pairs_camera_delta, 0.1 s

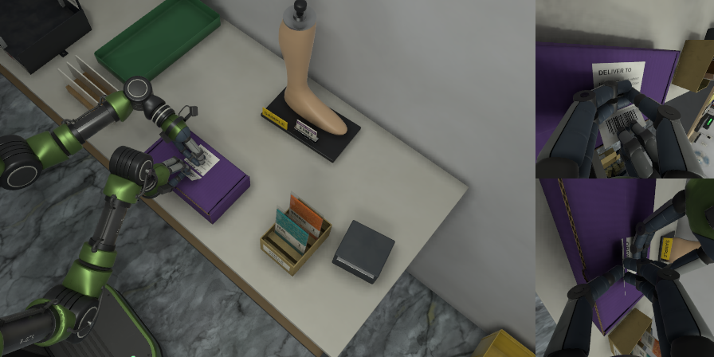R -229 -18 1319, 47 -20 86, 41 -81 -42, 0, tips 0 -9 145, 12 6 146, -12 4 147. L -190 -53 1354, 46 67 59, 60 25 -76, 0, tips 0 7 145, 12 0 144, -12 2 144. Base. Camera 1267, 0 -44 -90

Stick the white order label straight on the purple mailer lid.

R: position x=+1 y=-3 z=-2 rotation rx=+0.0 ry=-0.1 rz=+0.0 thumb thumb_x=+0 thumb_y=-2 thumb_z=+0 index index_x=+0 index_y=+2 index_z=+0 middle middle_x=+0 middle_y=+1 middle_z=+0 | L: position x=+2 y=+8 z=+11 rotation rx=-0.5 ry=+0.2 rz=+0.1 grip=+1 thumb thumb_x=+0 thumb_y=-5 thumb_z=-1 index index_x=+0 index_y=-6 index_z=+2 middle middle_x=+0 middle_y=-6 middle_z=+2 | base forward=+0 left=+0 turn_left=+0.0
